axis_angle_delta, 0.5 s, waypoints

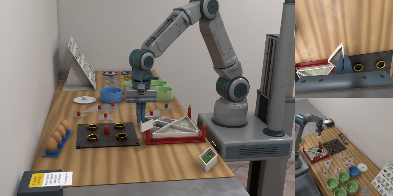R 491 212 131, 0 0 -100, 100 -6 0, 2. Base. Camera 672 1470 609, -15 -94 -30, -99 15 2

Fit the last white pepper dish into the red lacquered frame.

position: -5.1 -12.2 -1.2; rotation: -0.01 0.04 1.00 3.2; gripper: 0.0
base: 0.0 0.0 0.0
